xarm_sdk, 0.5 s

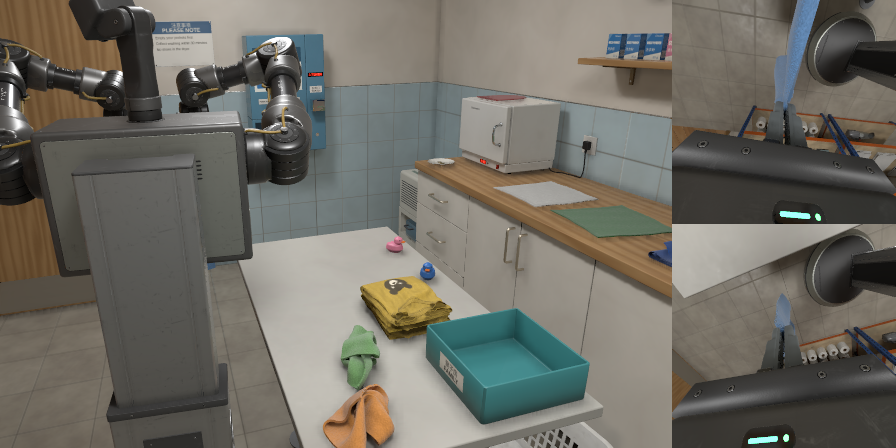R 460 -65 1133, 0 0 -100, -100 0 0, 4. L 460 118 1134, 1 0 -100, -100 0 -1, 4. Base. Camera -1009 -151 1533, 92 -18 -34, -20 -98 -2
right.set_servo_cartesian([460.0, -65.2, 1132.8, -179.9, 0.0, -90.1])
right.set_gripper_position(32)
left.set_servo_cartesian([460.4, 118.4, 1133.8, -179.7, -0.2, -90.1])
left.set_gripper_position(33)
base.move(0.0, 0.0, 0.0)

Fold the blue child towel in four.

right.set_servo_cartesian([462.7, -65.8, 1131.4, -180.1, 0.0, -89.9])
right.set_gripper_position(0)
left.set_servo_cartesian([463.0, 118.5, 1132.1, -179.7, -0.2, -90.1])
left.set_gripper_position(1)
base.move(97.4, -0.1, 0.0)
